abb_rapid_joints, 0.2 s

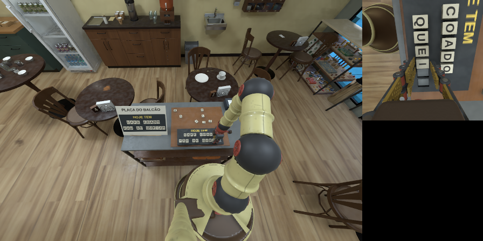R joints 17 28 48 97 0 7 -106, 439 -122 53, 0 0 -100, 100 0 0, 36. Torso joints 455. Base. Head -2 59. Camera 46 188 1070, 51 -1 -86, -3 -100 0
MoveAbsJ [16.7,27.8,48.0,97.4,-0.3,6.6,-106.3], vmax, fine, tool0;
g_MoveTo 35.7;
Set_torso [454.7];
Set_base [0.0,0.0,0.0];
Set_head [-1.5,59.2];

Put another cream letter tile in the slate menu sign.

MoveAbsJ [16.5,26.2,47.5,98.6,-0.3,7.5,-106.2], vmax, fine, tool0;
Set_base [0.0,-0.2,0.0];
Set_head [-1.6,59.2];
